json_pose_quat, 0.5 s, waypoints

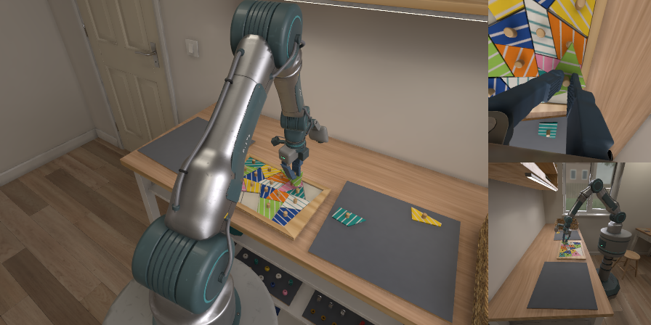R 620 -56 909, 17 -6 -98, 90 -40 18, 12. Base. Camera -176 -191 1580, 72 30 -62, 38 -92 -1
{"arm": {"position": [0.620, -0.056, 0.909], "rotation": [0.072, 0.835, 0.543, 0.053], "gripper": 0.012}, "base": [0.000, 0.000, 0.000]}

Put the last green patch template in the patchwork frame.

{"arm": {"position": [0.609, -0.129, 0.895], "rotation": [0.083, 0.939, 0.330, 0.037], "gripper": 0.009}}
